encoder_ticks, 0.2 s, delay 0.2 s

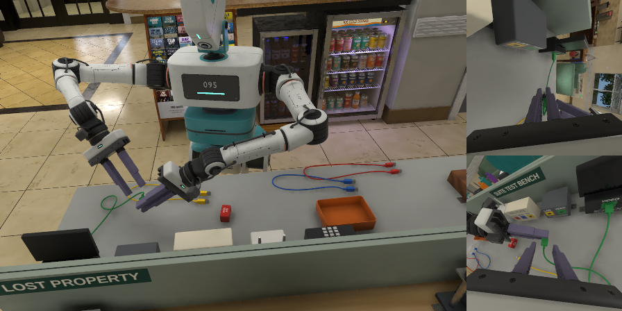R joints 117 61 -117 110 -63 44 28, 508 -158 133, 31 58 -75, 24 -81 -53, 44. L joints 88 24 -97 89 104 -26 -102, 546 -121 99, 24 -81 -54, 27 -48 84, 10. Torso joints 269. Base. Camera 1158 304 762, -79 -18 -59, -19 98 -5
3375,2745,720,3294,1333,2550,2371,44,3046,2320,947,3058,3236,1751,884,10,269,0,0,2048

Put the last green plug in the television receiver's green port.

3341,2708,706,3294,1293,2489,2398,44,3047,2320,947,3058,3236,1750,884,0,269,0,0,2048
